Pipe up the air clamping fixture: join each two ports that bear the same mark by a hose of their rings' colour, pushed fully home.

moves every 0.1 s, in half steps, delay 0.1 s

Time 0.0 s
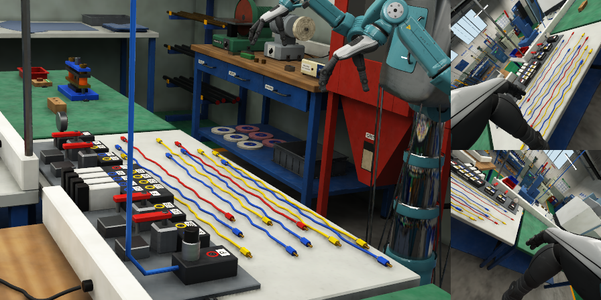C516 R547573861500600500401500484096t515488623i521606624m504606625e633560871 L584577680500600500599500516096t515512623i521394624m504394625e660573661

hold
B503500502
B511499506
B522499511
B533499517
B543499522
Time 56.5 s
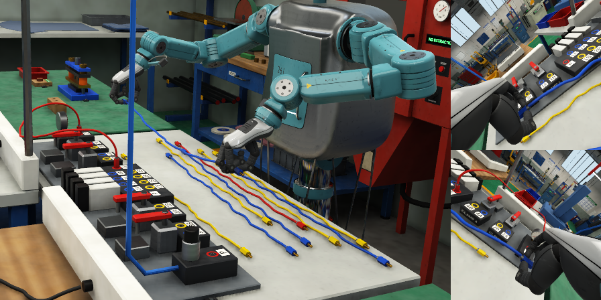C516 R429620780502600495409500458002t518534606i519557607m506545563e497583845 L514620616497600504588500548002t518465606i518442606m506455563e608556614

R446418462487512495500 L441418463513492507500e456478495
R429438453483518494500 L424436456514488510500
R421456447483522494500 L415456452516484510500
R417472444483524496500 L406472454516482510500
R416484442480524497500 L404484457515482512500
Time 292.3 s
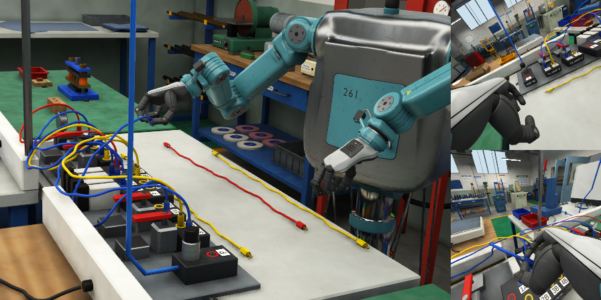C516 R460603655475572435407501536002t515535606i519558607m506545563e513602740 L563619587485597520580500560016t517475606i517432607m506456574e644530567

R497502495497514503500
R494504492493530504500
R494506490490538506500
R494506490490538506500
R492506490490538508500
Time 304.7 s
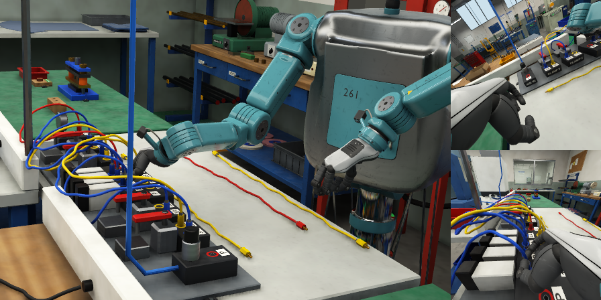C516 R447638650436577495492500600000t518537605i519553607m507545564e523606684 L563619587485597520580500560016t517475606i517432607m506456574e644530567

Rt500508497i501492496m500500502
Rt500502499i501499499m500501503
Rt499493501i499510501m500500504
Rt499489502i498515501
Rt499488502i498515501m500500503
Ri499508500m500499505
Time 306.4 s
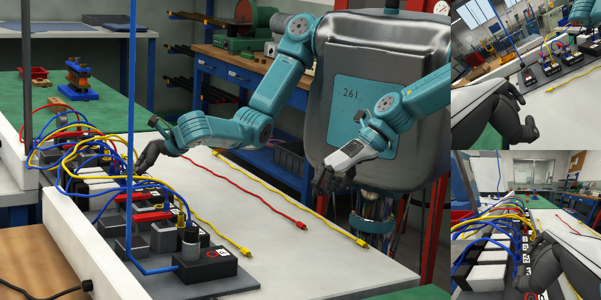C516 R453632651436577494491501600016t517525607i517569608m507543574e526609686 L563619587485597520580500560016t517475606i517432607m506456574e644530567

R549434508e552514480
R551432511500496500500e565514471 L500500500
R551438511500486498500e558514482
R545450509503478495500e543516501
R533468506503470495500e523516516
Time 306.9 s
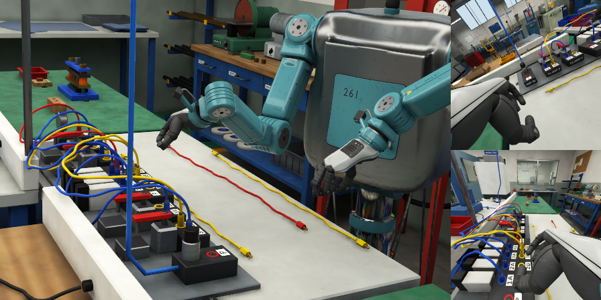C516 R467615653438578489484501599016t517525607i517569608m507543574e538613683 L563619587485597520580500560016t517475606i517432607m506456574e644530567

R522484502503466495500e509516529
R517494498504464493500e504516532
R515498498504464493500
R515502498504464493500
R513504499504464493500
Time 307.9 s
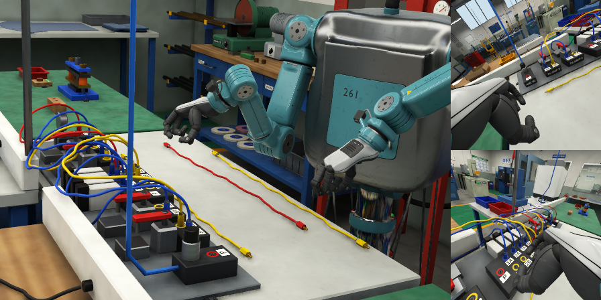C516 R477613652462585464431500572016t517525607i517569608m507543574e543620697 L563619587485597520580500560016t517475606i517432607m506456574e644530567

R509506498506464493500
R509506498507464496500
R511508497507464496500
R511508497507464496500e487500536
R509508496507464498500e479498542
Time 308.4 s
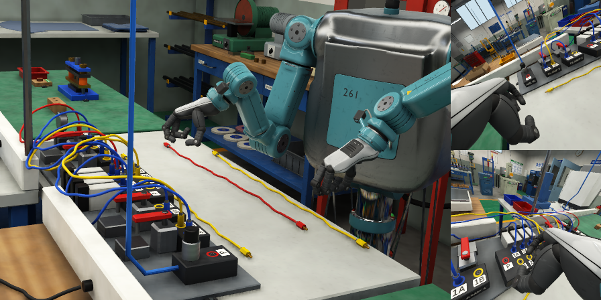C516 R480615651481589459409500543016t517525607i517569608m507543574e541621706 L563619587485597520580500560016t517475606i517432607m506456574e644530567

R507510498507464498500e480498540
R509510496507464498500
R509510496507464498500
R509512496507464498500
R507512496506466500500
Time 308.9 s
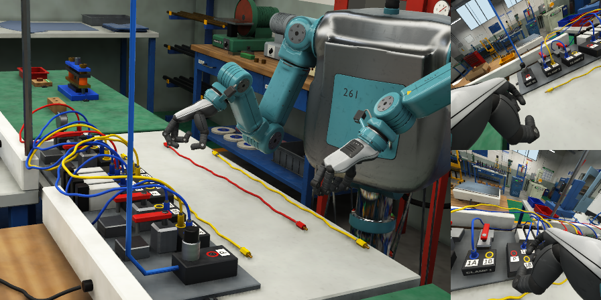C516 R483617650496592462401500511016t517525607i517569608m507543574e536621715 L563619587485597520580500560016t517475606i517432607m506456574e644530567

R505510497506472500500
R504506499504482501500
R502504499502488500500
hold
hold
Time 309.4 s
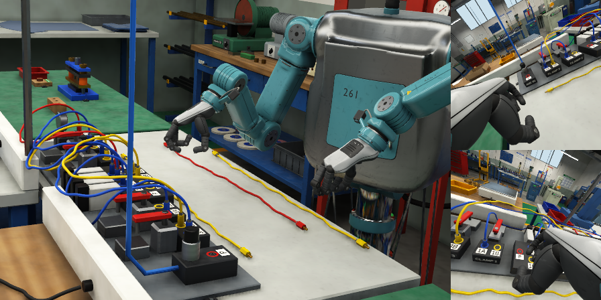C516 R485619650503594465400500491016t517525607i517569608m507543574e534620720 L563619587485597520580500560016t517475606i517432607m506456574e644530567

hold
B499497497
B496487485
B491473467
B486460452
R496502507 B483454446
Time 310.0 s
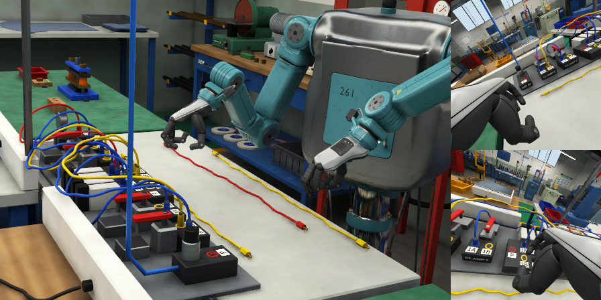C516 R482619656502594466400500494016t517525607i517569608m507543574e533620728 L558620591485597521582500557016t517475606i517432607m506456574e635530571

R500500502500498500500 B484457449
B488467461
B494483479
B498491488
B498484481
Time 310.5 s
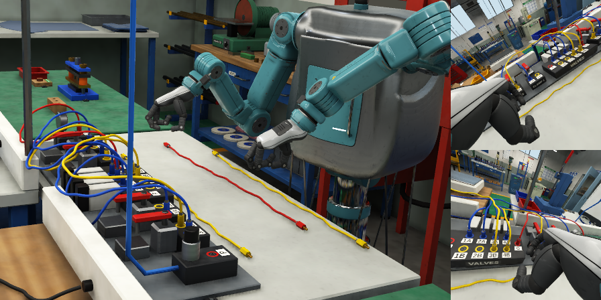C516 R468620700496594465401500511016t517525607i517569608m507543574e531620759 L532619624489597523591500542016t517475606i517432607m506456574e606530587

R500502500 B496469464
B494456450
B493452446
B494457452
B496469466
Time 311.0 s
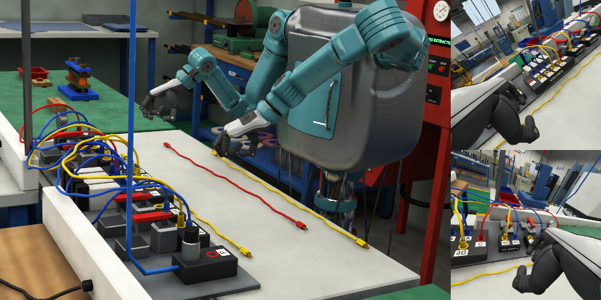C516 R459620735491594466403500525016t517525607i517569608m507543574e530620784 L511619650493597524596500529016t517475606i517432607m506456574e581530603

B498486484
hold
hold
hold
hold
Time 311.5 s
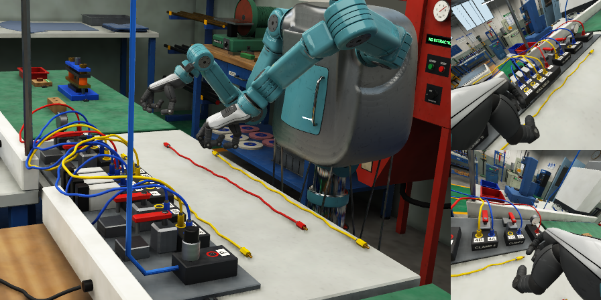C516 R457620750489594467405500531016t517525607i517569608m507543574e530620796 L504619662494597525597500523016t517475606i517432607m506456574e570530612

hold
hold
hold
hold
hold
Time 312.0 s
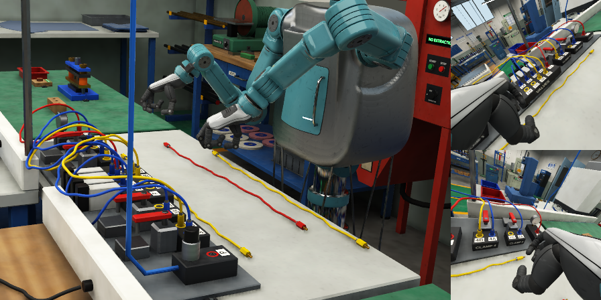C516 R457620750489594467405500531016t517525607i517569608m507543574e530620795 L504619662494597525597500523016t517475606i517432607m506456574e570530612

hold
L500496492
L501492480498498501500
L501484463495494503500
L503476449493492504500
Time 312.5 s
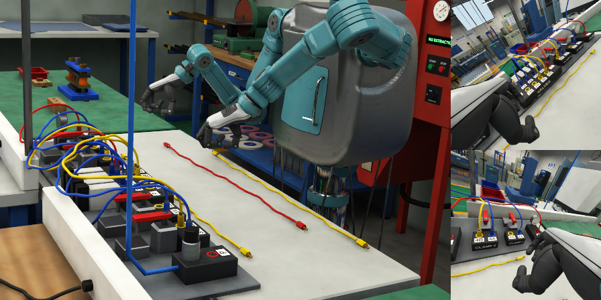C516 R457620750489594467405500531016t517525607i517569608m507543574e530620795 L504619661494597525597500523016t517475606i517432607m506456574e571530611

L504468435490490506500
L506462425490488506500
L511456416490488506500
L517450409492486508500
L523444407491484510500
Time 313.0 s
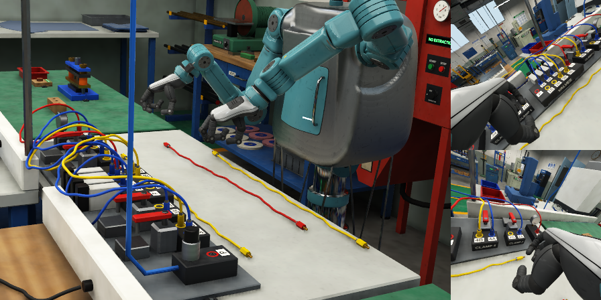C516 R457620750489594467405500531016t517525607i517569608m507543574e530620796 L505610643487598516594507532016t517475606i517432607m506456574e583524607

L531442409493482511500
L537442412495482513500
L539442419499482514500
L540446432502484515500
L540450446506486516500
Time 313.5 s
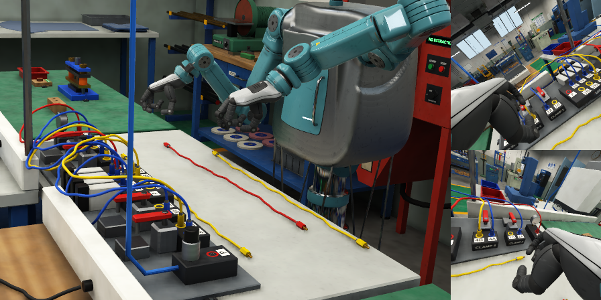C516 R457620750489594467405500531016t517525607i517569608m507543574e530620796 L513595619474596508587519545016t517475606i517432607m506456574e608522604

L537456460508490518500e593544501
L529462476511494521500e582558502
L521468491513496524500e567574503
L509472504515500524500e551588503
L499474520515504522500e534598502
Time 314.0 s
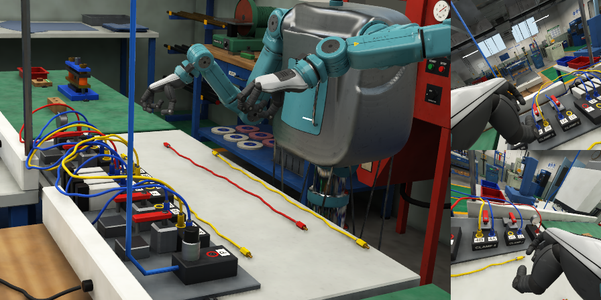C516 R457620750489594467405500531016t517525607i517569608m507543574e530620795 L520584610458590513579529554016t517475606i517432607m506456574e631535604

L489482528515506520500e516606504
L485506511514500510500e495610503
L485544488510490492500e474610504
L483572485508488475500e451608506
L476578504508496469500e434600508
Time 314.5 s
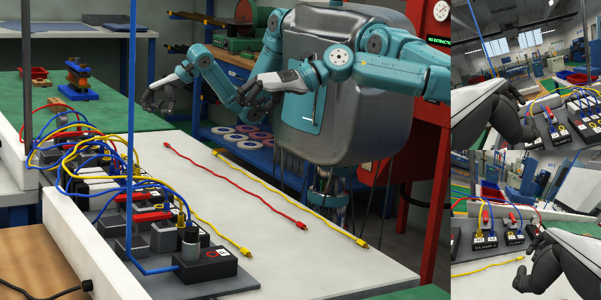C516 R457620750489594467405500531016t517525607i517569608m507543574e530620795 L518581614446580524575533557016t517475606i517432607m506456574e633563604

L466560529505506472500e421584509
L458538545502514478500e413566511
L455518557499520479500e406550511
L455506563496526483500e404534513
L459500566494528484500e410524512
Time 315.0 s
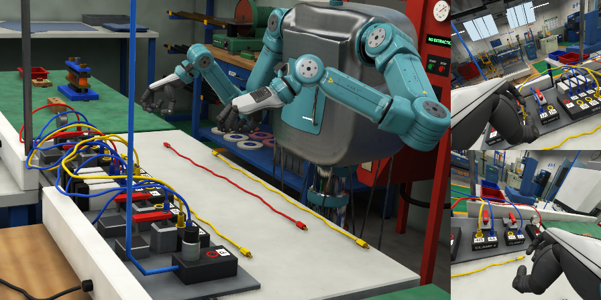C516 R457620750489594467405500531016t517525607i517569608m507543574e530620795 L511597620467590529582512556016t517475606i517432607m506456574e612583607

L463496565491528485500e416514514
L468490560491526487500e424504514
L476488554492522490500e434500514
L482490545492520492500e445498513
L487492534493516494500
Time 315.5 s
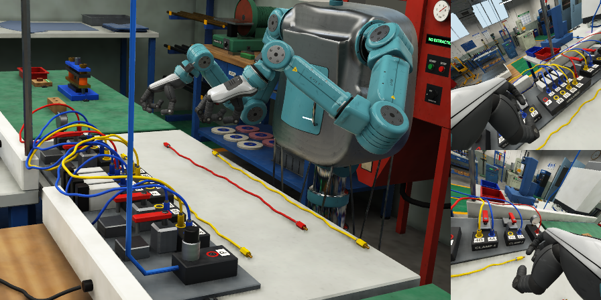C516 R457620750489594467405500531016t517525607i517569608m507543574e530620795 L501596638488595528595503532016t517475606i517432607m506456574e591586611

L490492524495512495500
L495494513497506497500
L499498506
hold
hold
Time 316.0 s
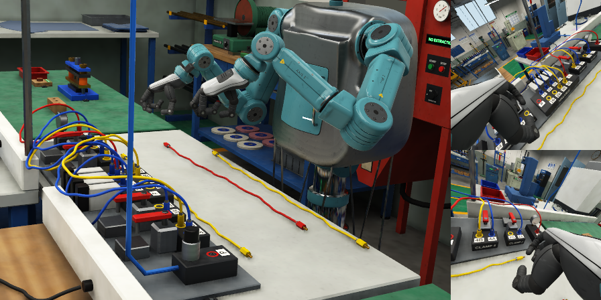C516 R457620750489594467405500531016t517525607i517569608m507543574e530620795 L500594643494597525597500523016t517475606i517432607m506456574e584585612

R484506506504488499500 L514518468496496499500
R470510513511474497500 L526534438492492498500
R463510517513468497500 L532544423490490498500
R463512517513468497500 L534544424490490498500
R463514515513470499500 L533546426490490498500
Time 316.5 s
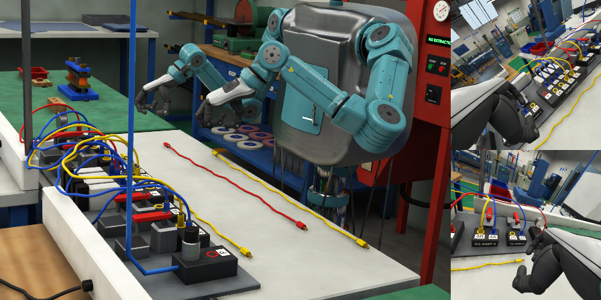C516 R452621753495596472401500517016t517525607i517569608m507543574e526617800 L504600633494598520596500527016t517475606i517432607m506456574e593586610

R463518515512470501500 L530550429491490496500
R466524514512472501500 L530556431491492496500
R467528514512472501500 L529560433490492498500
R470532513512474501500 L528562437490492498500
R470536513512474503500 L526564438493492496500
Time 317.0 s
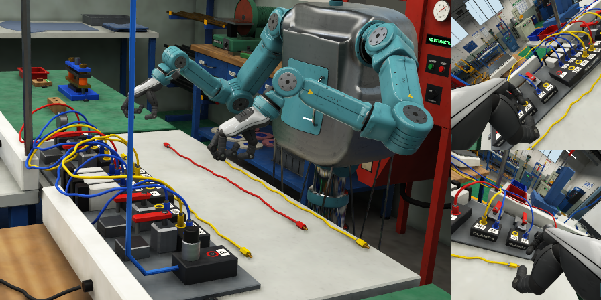C516 R443627757502599483401500490016t517525607i517569608m507543574e519612806 L512614614496599512594500535016t517475606i517432607m506456574e607585608

R470538511512476503500 L525568440493492496500
R472540512510476502500 L525570442492492498500
R475542510509476504500 L524570444492492498500
R474544512509478504500 L524570446493492496500
R474540512509480504500 L523566450493492496500
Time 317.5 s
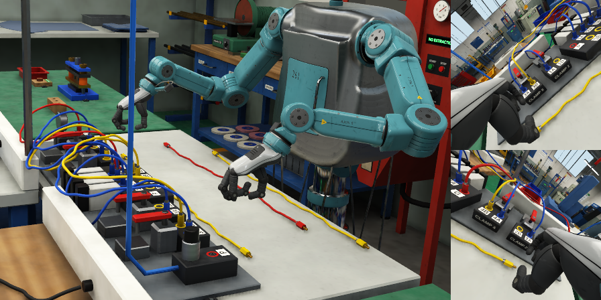C516 R436637761503600493405500468016t517525607i517569608m507543574e516609809 L518632598498600505591500542016t517475606i517432607m506456574e615586609

R477536509507482504500 L519558455495494497500
R484526506505486503500 L515544467496496499500
R491518504503490503500 L509530480496496499500
R495508503 L505516489
R498504501500498500500
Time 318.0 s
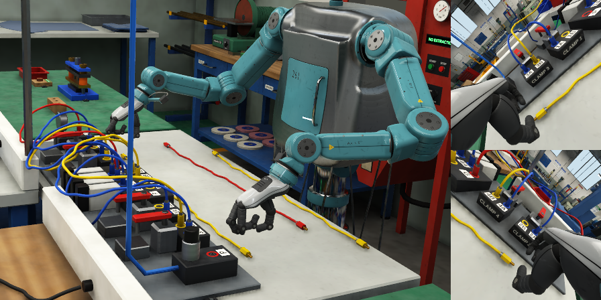C516 R431645763500600500411500454016t517525607i517569608m507543574e514607810 L523645588500600501589500546016t517475606i517432607m506456574e616589611

hold
L500500500
hold
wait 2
R507512481503500497500t500501500i500499500 L493524513503500497500
R513526464503500495500t500505498i500495498m500500499 L488548524504500491500
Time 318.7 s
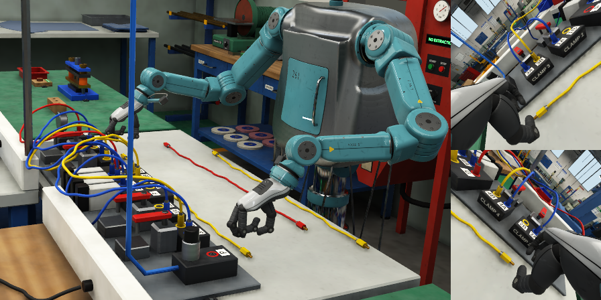C516 R430646763500600500412500453015t517525607i517569608m507543574e514607810 L523646587500600500588500547016t517475606i517432607m506456574e616589611

R514534460503500495500t500502500i500498500m500501500 L488552522
R512534468503500495500t500504499i500496499m500500499 L493540511501500496500
R509530482t501510496i502490496m500500497 L499532506
R504528493t500499500i500499500m500500501 L500526502
R500522500t500503499i500496499m500500499 L500518500
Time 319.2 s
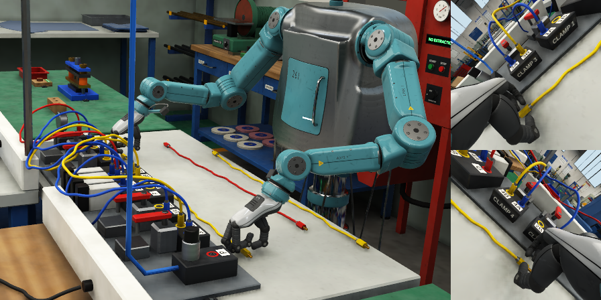C516 R434654755504600503412505453003t518534604i519560605m507543572e513609804 L521658591505600502588495547016t517475606i517432607m506456574e611595614

R500512500t500495503i499505503m500500502 L500510500
R505506503 Li500499501
R511502505
R515502508i500503501 Li500498502
R515502508i500501500
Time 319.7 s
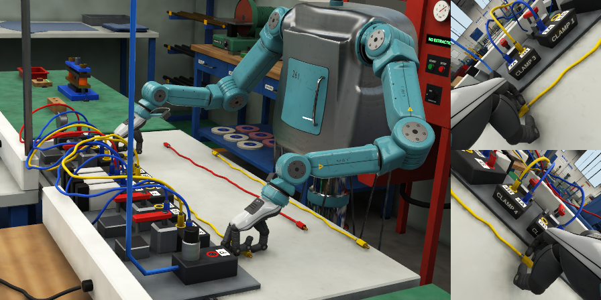C516 R435657756504600503412505453010t518529607i518565608m507543574e515610804 L521659591504600502588496547015t517475606i517433606m506456574e611596615

R515500508 Li499498502
R515500508 Li499498503
R507500504
Li499497503
R495502497
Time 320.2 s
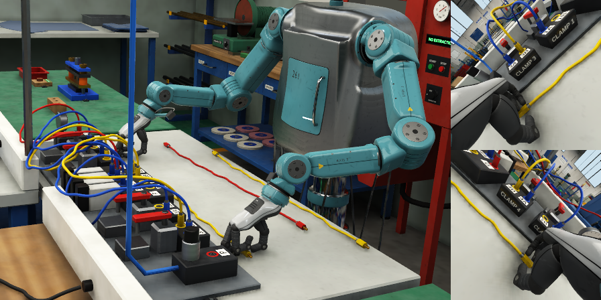C516 R438657758504600503412505453010t518529607i518565608m507543574e518611807 L521658591504600502588496547015t517475606i517433607m506456574e611596615

R491502496
R493506496 Li499496502
R497510497
R499510498
R498508500 Li499496503
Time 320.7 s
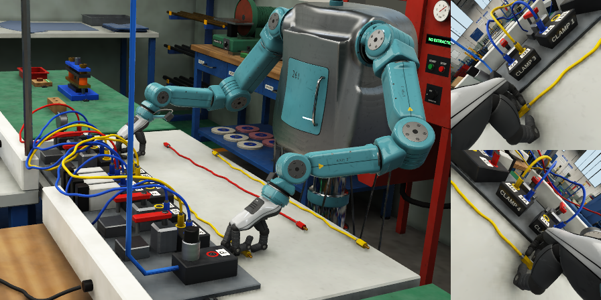C516 R437658757504600503412505453010t518529607i518565608m507543574e517611806 L521658591504600502588496547015t517475606i517433607m506456574e611596615

R500508500 Li499496503
hold
L502508500i499495503
hold
Ri499501502
Rt500505499i500496501 Lt500495500i500504501
Rt500505500
Ri501496501 Li500505500
